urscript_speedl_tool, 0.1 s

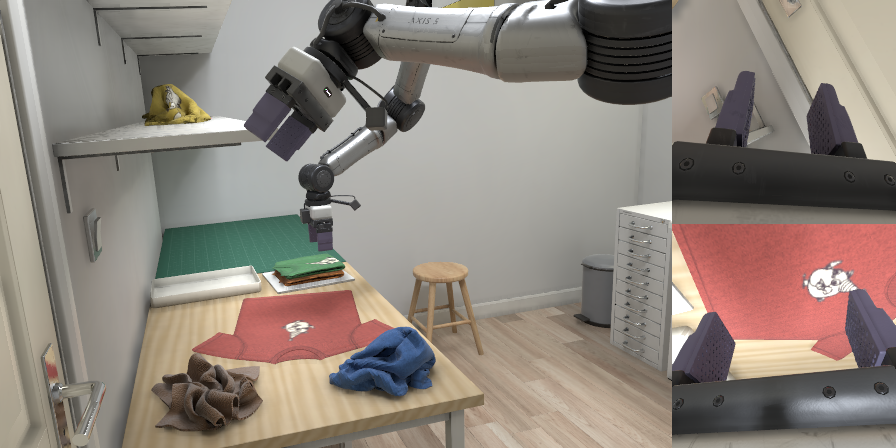R -64 367 1442, 0 100 0, 26 0 -97, 94. L -85 40 706, -66 73 -19, -35 -53 -77, 46. Base. Camera 576, -1 22 98, 100 6 0

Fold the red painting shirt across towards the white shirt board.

speedl(in_tool([0.000, 0.000, 0.000, 0.00, 0.00, 0.00]), a=5) # right
rq_move(0) # right
speedl(in_tool([0.166, -0.157, 0.016, 0.58, 0.72, -0.83]), a=5) # left
rq_move(131) # left
set_base([0.000, 0.000, 0.00])
